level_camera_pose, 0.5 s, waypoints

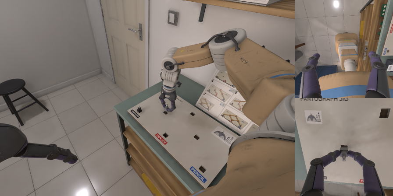R 106 571 550, 2 99 11, 64 7 -76, 17, tips 0 -17 145, 0 17 146. L -208 283 84, 0 100 0, 76 0 64, 126, tips 0 75 146, 0 -74 147. Base. Head -40 42. Camera 635, 0 67 74, 100 0 0
R526643388502599511564507424017t500500500i500500500 L448571271500600500576500564126t500500500i500500500 B500500500 E500500

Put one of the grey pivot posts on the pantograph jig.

R526646388502599513564509424002t500509497i500487495
